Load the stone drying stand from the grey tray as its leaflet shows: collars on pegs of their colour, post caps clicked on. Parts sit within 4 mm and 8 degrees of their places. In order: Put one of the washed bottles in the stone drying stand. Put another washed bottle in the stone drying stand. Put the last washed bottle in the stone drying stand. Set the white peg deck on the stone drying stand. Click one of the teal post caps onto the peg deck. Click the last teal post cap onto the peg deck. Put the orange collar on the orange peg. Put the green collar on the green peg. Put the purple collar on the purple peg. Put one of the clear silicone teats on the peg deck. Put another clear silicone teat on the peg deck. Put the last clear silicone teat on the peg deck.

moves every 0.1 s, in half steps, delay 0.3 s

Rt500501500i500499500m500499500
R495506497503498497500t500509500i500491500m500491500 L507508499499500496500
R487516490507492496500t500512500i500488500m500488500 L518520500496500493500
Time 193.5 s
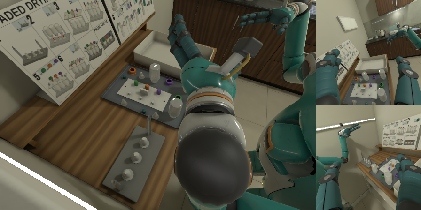C556 R599570389415507447449521584126t500425646i512574647m488574647e676628389 L527545316519507598591537480126t500575645i512426647m488426647e543610253

R477526482513486494500t500511499i500489499m500489499 L535538502494502484500
R471532478519484492500t500508499i500490499m500490499 L552558503489502475500
R468536474521482490500t500506500i500489500m500489500 L566572504486502468500
R468538474521480490500t500506500i500488500m500488500 L571576503486502465500e549566490
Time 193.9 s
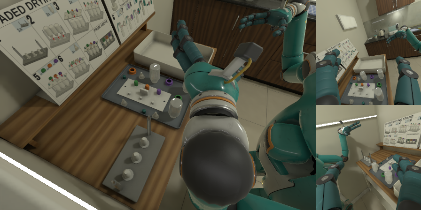C556 R597572387418510444447519582111t500435646i512563647m488563647e675628390 L530548316519508598592533479126t500575645i512426647m488426647e544612253

R468538474521480490500t500506500i500488500m500488500 L569576502487504466500e550566479
R467538473521482490500t500507500i500495500m500495500 L569576502487504466500
R467538473521482490500t500508500i500495500m500495500 L571578503487504466500
R467538473521482490500t500509500i500496500m500496500 L569578505486504465500e564560477
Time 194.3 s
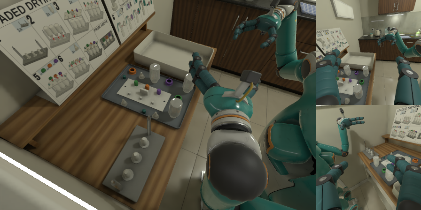C556 R590580382427525436436511576089t500444646i512550647m488550647e670626395 L544563317522512597597508477126t500575645i512426647m488426647e553625253

R467538473521482490500t500499500i500499500m500499500 L565580503485504466500e562556461
R467540473522480489500t500504500i500493500m500493500 L562582503485504466500
R468538474522480492500t500502500i500498500m500498500 L559580502487502466500
R467538476522482492500t500505500i500499500m500499500 L559582505487502466500
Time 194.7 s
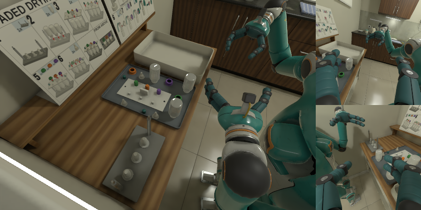C556 R583589376439540431427505568074t500453646i512544647m488544647e665624400 L559580318528515595595481475126t500575645i512426647m488426647e567639249

R467538473521482490500i500499500m500499500 L558584507486504468500
R467538473521482490500i500501500m500501500 L554584505486504468500
R467538473521482490500t500501500 L551586504486502465500e599526475
R467538473521482490500e459460532 L549586506486502465500e597520476
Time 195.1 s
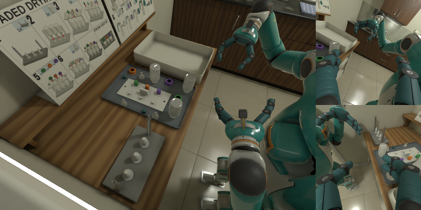C556 R576597370453555431418501557069t500455646i512541647m488541647e658619407 L573598319533516593587456477126t500575645i512426647m488426647e585650243

R467538473521482490500 L549588506487504466500e591512471
R467538473521480490500 L546590506486502468500e582506468
R467536473520480493500 L545590507486502468500e576502473
R467538473519482492500 L545590507486502465500
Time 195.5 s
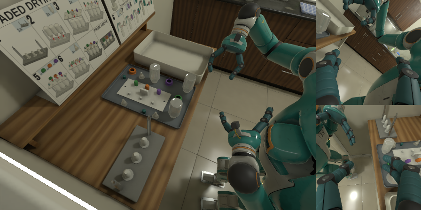C556 R569606364467568435411500545068t500456646i512541647m488541647e649612413 L584616320539515591571433481126t500575645i512426647m488426647e606656237

R474532478518486493500 L543584508486502468500e550498466
R482522484512490495500 L539574506487502472500e527498457
R489512491506494498500 L528558502490502479500e516498469
L517538501496500485500
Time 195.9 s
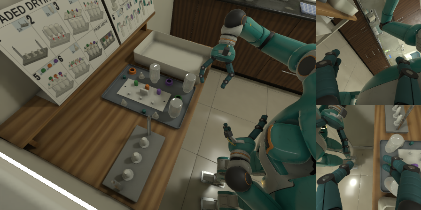C556 R562614359481579442405500531068t500456646i512541647m488541647e637603418 L594635321544514589552415487126t500575645i512426647m488426647e623656231

L510520502496500493500
R500500500
hold
hold
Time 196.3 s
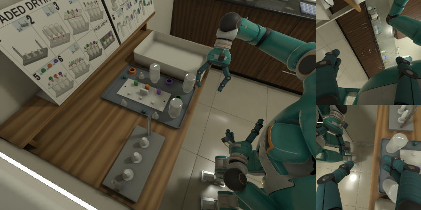C556 R560617357484582445404500528068t500456646i512541647m488541647e631600419 L600646322547512588539408492126t500575645i512426647m488426647e628656224

hold
B502499506
B509497520
B517494538
R494502502502500499500 B524491552
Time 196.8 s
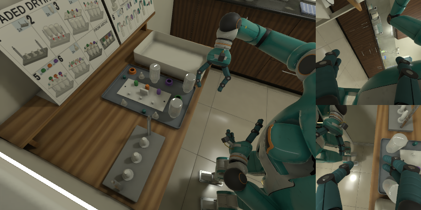C556 R560617357484582444404500528068t500456646i512541647m488541647e631600419 L600647322547513587539408493126t500575645i512426647m488426647e629656224

B527490560
B527490560
B523492552
B516494538
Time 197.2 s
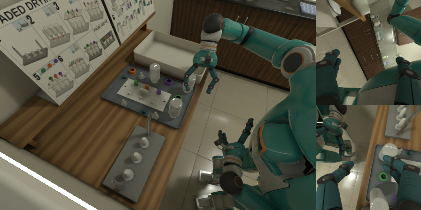C556 R544617352491582444401500516068t500456646i512541647m488541647e611600421 L588647322536513592540408497126t500575645i512426647m488426647e628656227

B508497520
hold
hold
hold
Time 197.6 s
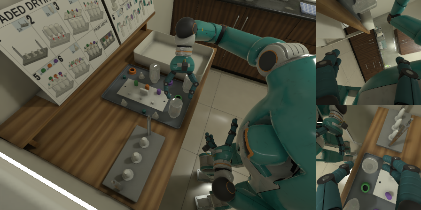C556 R526617344500582443400501502068t500456646i512541647m488541647e580600421 L574647320523513596539408503126t500575645i512426647m488426647e627656232

hold
hold
hold
hold
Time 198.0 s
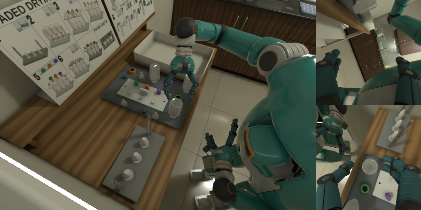C556 R527617343499582443400500502068t500456646i512541647m488541647e579600421 L575647319523513597540408503126t500575645i512426647m488426647e627656233

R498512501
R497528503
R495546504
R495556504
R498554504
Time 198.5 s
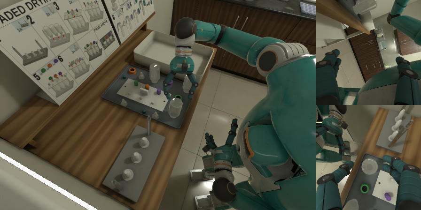C556 R527618343499582443400500502068t500456646i512541647m488541647e579600421 L574647319523513597540408503126t500575645i512426647m488426647e627656233

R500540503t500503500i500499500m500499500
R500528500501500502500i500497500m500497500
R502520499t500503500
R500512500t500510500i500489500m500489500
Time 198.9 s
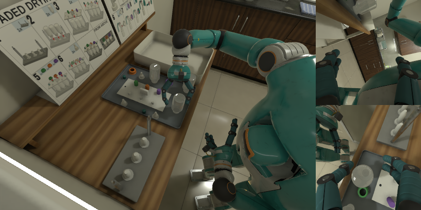C556 R526628344500582443400501502068t500456646i512541647m488541647e582606420 L574647320523513597540408503126t500575645i512426647m488426647e627656233

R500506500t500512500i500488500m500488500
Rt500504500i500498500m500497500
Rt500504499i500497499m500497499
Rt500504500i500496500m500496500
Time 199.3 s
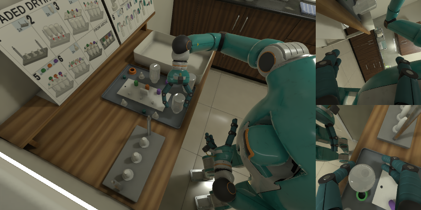C556 R526633344499582443400500502059t500461646i512537647m488537647e584608420 L574647320523513597540408503126t500575645i512426647m488426647e627656233

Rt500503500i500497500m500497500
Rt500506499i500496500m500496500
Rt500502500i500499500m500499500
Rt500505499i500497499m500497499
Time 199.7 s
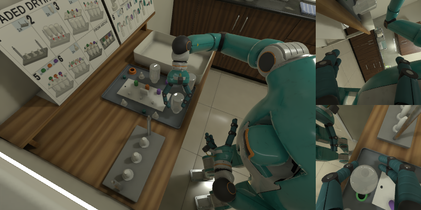C556 R526633344499582443400500502044t500469645i512530646m488530646e584608420 L574647320523513597540408503126t500575645i512426647m488426647e627656233

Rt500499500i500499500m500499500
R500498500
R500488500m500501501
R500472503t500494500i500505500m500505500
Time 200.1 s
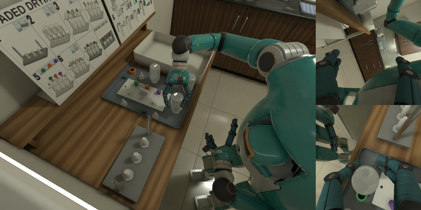C556 R526633344499582443400500502036t500474645i512527646m488527646e584608420 L574647320523513597540408503126t500575645i512426647m488426647e627656233

R503450513504500499500t500487500i500513500m500513500
R508434525510500499500t500486500i500514500m500514500
R510438531510500499500
R509456532507500499500
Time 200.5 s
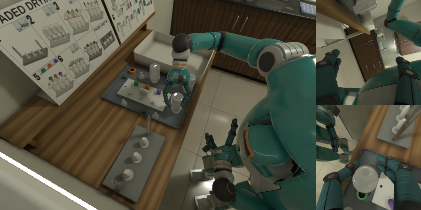C556 R526630344499582443400500502039t500471645i512528646m488528647e583606420 L574647320523513597540408503126t500575645i512426647m488426647e627656233

R505484522
R502506509
R501512502
hold
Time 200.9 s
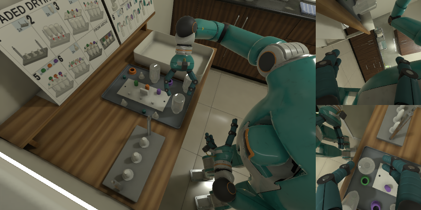C556 R528618350499586449400500502066t500458645i512541646m488541647e583598423 L574647319523513597540408503126t500575645i512426647m488426647e627656233

R500500500
hold
hold
R503510497501494502500
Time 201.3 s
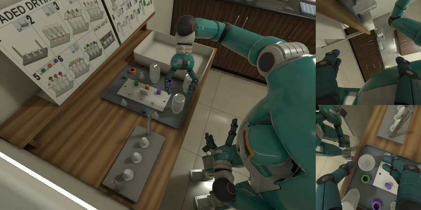C556 R528619352499586449400500502067t500458645i512541646m488541647e584598423 L574647320523513597540408503126t500575645i512426647m488426647e627656233

R505520493501488502500
R506536492500486500500
R506548495500488500500
R505546496
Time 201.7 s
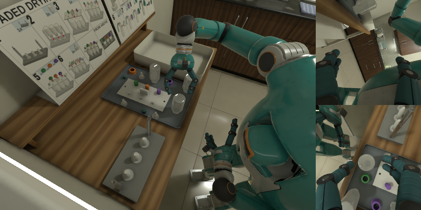C556 R529620351500586449400500500067t500458645i512541646m488541647e584598423 L574647320523513597540408503126t500575645i512426647m488426647e627656233

R502534499t500501500i500499500m500499500
R500524500t500505500i500497500m500497500
R500516500t500504500
R500510500t500511500i500489500m500489500
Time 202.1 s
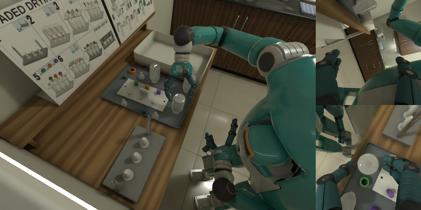C556 R530629350504586449400500492067t500458645i512541646m488541647e584603422 L574647320523513597540408503126t500575645i512426647m488426647e627656233

R500506500t500511500i500488500m500488500
Rt500501500i500499500m500499500
Rt500504499i500498499m500497499
Rt500508499i500496499m500495499
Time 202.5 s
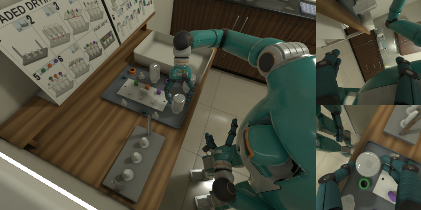C556 R530633350504586449400500492057t500463645i512537646m488537647e586604421 L574647320523513597540408503126t500575645i512426647m488426647e627656233

Rt500510499i500493499m500493499
Rm500493499
Ri500493499m500492499
Rt500508498i500493499
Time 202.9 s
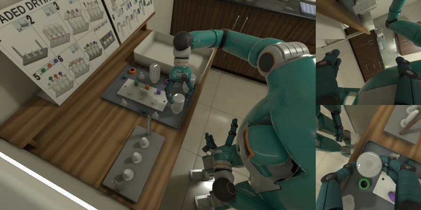C556 R530633350504586449400500493047t500468645i512532646m488533646e586605421 L574647320523513597540408503126t500575645i512426647m488426647e627656233

hold
R500496500
R500484500
R499466498
R494444484500504500500
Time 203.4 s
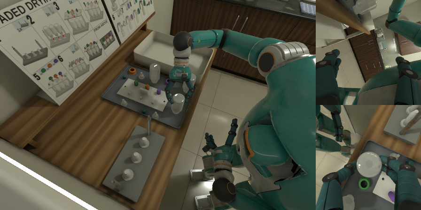C556 R530633350504586449400500493045t500469645i512531646m488532646e586605421 L574647320523513597540408503126t500575645i512426647m488426647e627656233

R487428466500510500500
R476434440500518500500
R466448419499522498500
R460462408497522500500
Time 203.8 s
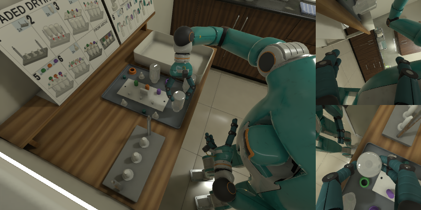C556 R529626349503586449400500494045t500469645i512531646m488532646e583601422 L574647320523513597540408503126t500575645i512426647m488426647e627656233

R457470405498522501500
R456474404498524501500
R454476405498524501500
R453480404498524501500
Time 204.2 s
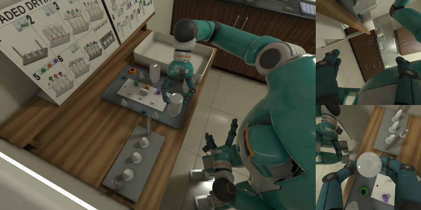C556 R522614333496586450400500508045t500469645i512531646m488532646e565594417 L574647320523513597540408503126t500575645i512426647m488426647e627656233

R452484405498524501500
R449486405498524501500
R449490405498522501500
R446494407498522501500
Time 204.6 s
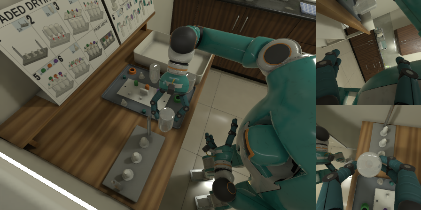C556 R512609313487586451403500525045t500469645i512531646m488532646e544594403 L574647320523513597540408503126t500575645i512426647m488426647e627656233

R440496409498524501500
R435502416498524501500
R433510426498522501500
R431520448498518501500
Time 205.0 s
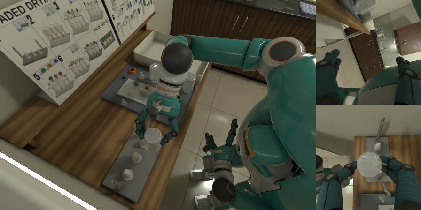C556 R501607293479586454409500541045t500469645i512531646m488532646e529592383 L574647320523513597540408503126t500575645i512426647m488426647e627656233

R437528475500514500500
R459528495
R481522503498504501500
R494512505
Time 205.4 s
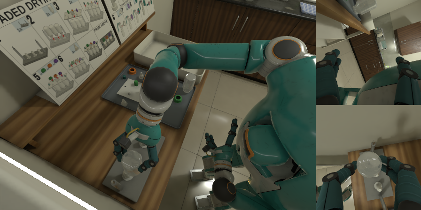C556 R486609277472586458417500555045t500469645i512531646m488532646e522591366 L574647319523513597540408503126t500575645i512426647m488426647e627656233

hold
hold
hold
R498512501501500502500
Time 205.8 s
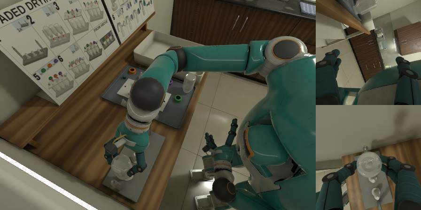C556 R481614276470586459419500559045t500469645i512531646m488532646e522592365 L574647320523513597540408503126t500575645i512426647m488426647e627656233

R497526500500500503500
R497542500
R500550500e511534504
R500546500
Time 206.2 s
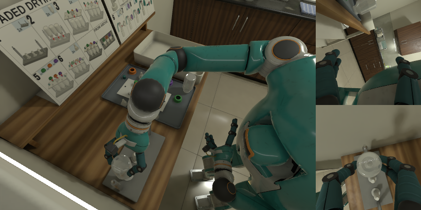C556 R480615277469586459419499559045t500469645i512531646m488532646e522593365 L574647320523513597540408503126t500575645i512426647m488426647e627656233

R500536500
R500528500
R500522500t500507498i500495499m500494499
R500512500t500502500i500498500m500498500
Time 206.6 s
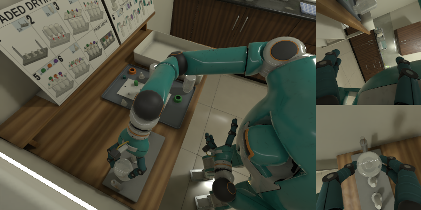C556 R480625277469586459419499559045t500469645i512531646m488532646e524599366 L574647320523513597540408503126t500575645i512426647m488426647e627656233

R500506500t500499500i500501500m500501500
Rt500498500i500502500m500502500
Rt500497500i500504500m500503500
Rt500496500i500504500m500504500
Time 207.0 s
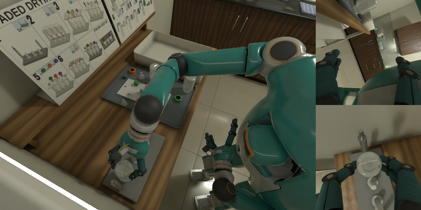C556 R480629277469586459419499559046t500468645i512531646m488532647e525601367 L574647320523513597540408503126t500575645i512426647m488426647e627656233

Rt500492500i500506500m500507500
Ri500505500m500505500
hold
R500492500
R500476500
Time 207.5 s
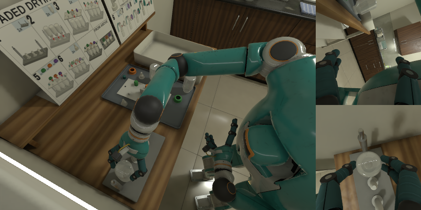C556 R480629277469586459419499559056t500463645i512536646m488537647e525601367 L574647320523513597540408503126t500575645i512426647m488426647e627656233

R498456510500502500500t500498500i500503500m500503500
R493438526500506500500
R490436553500512500500m500502500
R491452580500518500500
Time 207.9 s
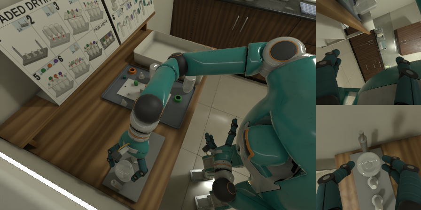C556 R480627277469586459419499559063t500459645i512539646m488539647e525600367 L574647320523513597540408503126t500575645i512426647m488426647e627656233

R496470598500520500500e524490569
R499480605500520500500e533496574
R504486604500520500500
R508488606500522500500
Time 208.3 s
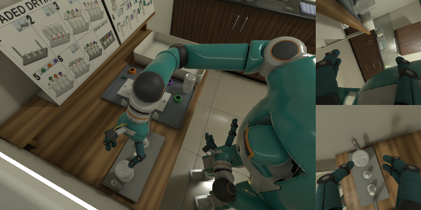C556 R478615287465585462424499565067t500457645i512542646m488542647e525594374 L574647319523513597540408503126t500575645i512426647m488426647e627656233

R510492606500522497500
R512492605500522497500
R514492603500520500500
R515494602500520500500
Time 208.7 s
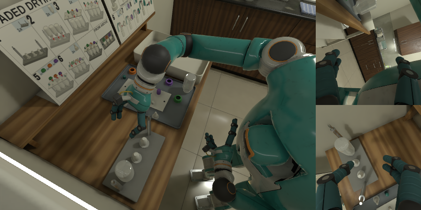C556 R479611310459585467435499576067t500457645i512542646m488542647e533592390 L574647319523513597540408503126t500575645i512426647m488426647e627656233

R518496602500522500500
R521498603500522500500e574478561
R522500604500520500500e580474558
R524502603500520500500e587466555
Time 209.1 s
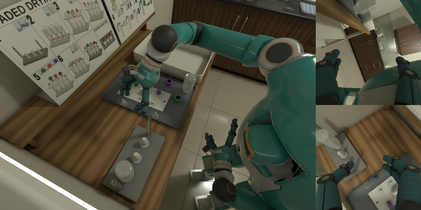C556 R482609333455585474448499586067t500457645i512542646m488542647e546588406 L574647319523513597540408503126t500575645i512426647m488426647e627656233

R524504603500522500500e589456548
R527502600500522500500e590460539
R530508598502520499500e577500527
R531506599502520499500e571530519
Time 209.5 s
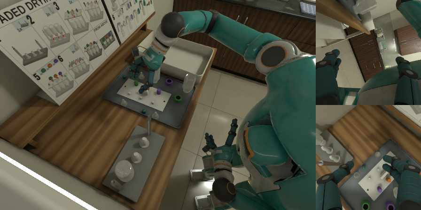C556 R487609355451585481462499593067t500457645i512542646m488542647e564582419 L574647320523513597539408503126t500575645i512426647m488426647e627656233

R534516600499522498500e573548515
R537516600500522500500e571550511
R540522589502520499500
R539530572502516499500
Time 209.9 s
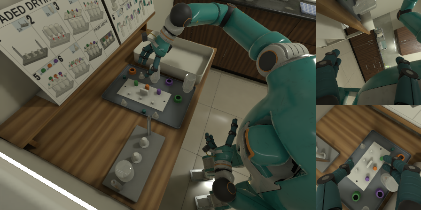C556 R493610377449585488477499597067t500457645i512542646m488542647e582581426 L574647319523513597539408503126t500575645i512426647m488426647e627656233

R529528547501510502500
R515528521
R504520505502502499500
hold
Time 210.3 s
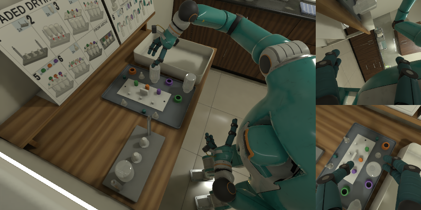C556 R502614395447585495490500600067t500457645i512542646m488542647e596592427 L574647320523513597540408503126t500575645i512426647m488426647e627656233

R500504500
hold
hold
R500500500
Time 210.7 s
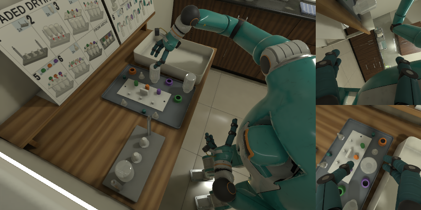C556 R504619398447585497493499600067t500457645i512542646m488542647e599595426 L574647320523513597540408503126t500575645i512426647m488426647e627656233

R500502500
R502510499
R502522499497500500500
R503538500
R503550500
R502546499
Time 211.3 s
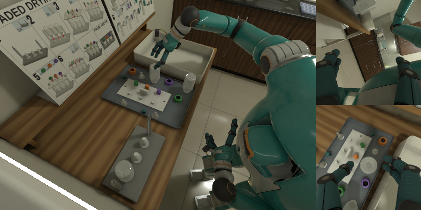C556 R504620398448585497493499600067t500457645i512542646m488542647e600595426 L574647320523513597540408503126t500575645i512426647m488426647e627656233

R500536500t500501500i500499500m500499500
R500526500t500505500i500497500m500497500
R500518500t500503500
R500510500t500511500i500489500m500489500
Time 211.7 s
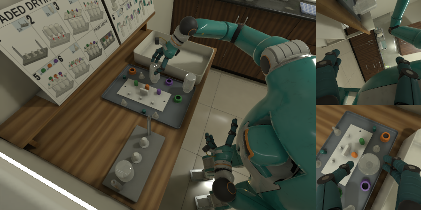C556 R504629398448585496493500600067t500457645i512542646m488542647e602599425 L574647320523513597540408503126t500575645i512426647m488426647e627656233

R500506500t500512500i500488500m500488500
Rt500501500i500499500m500499500
Rt500504499i500497499m500497499
Rt500507498i500496499m500495499
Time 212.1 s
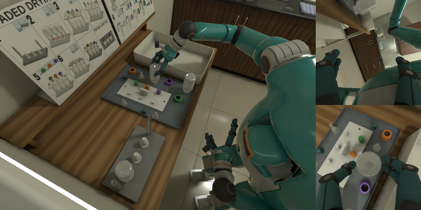C556 R504633398448585496493500600053t500465646i512535646m488535647e603601425 L574647320523513597540408503126t500575645i512426647m488426647e627656233

Rt500510498i500493499m500492499
hold
Ri500494500m500492499
Rt500508499
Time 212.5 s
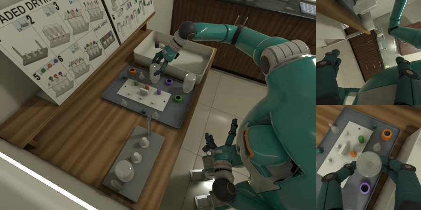C556 R504633398448585496493500600046t500469645i512532646m488533646e603601425 L574647320523513597540408503126t500575645i512426647m488426647e627656233

hold
R500496500i500494499
R500482500
R496464495
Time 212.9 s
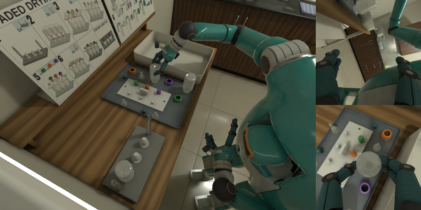C556 R504633398448585496493500600045t500469645i512531646m488532646e603601425 L574647320523513597540408503126t500575645i512426647m488426647e627656233

R484444477499492498500
R470428455500486500500
R463432431500482500500
R461442413500480500500e423448499
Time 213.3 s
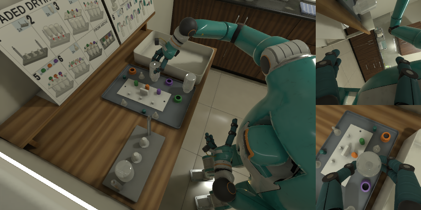C556 R504628397448585495492501600045t500469645i512530646m488532646e602599425 L574647320523513597540408503126t500575645i512426647m488426647e627656233

R464456405500480500500
R469464401500480500500
R472472398499480498500
R474474394497480500500e411496468
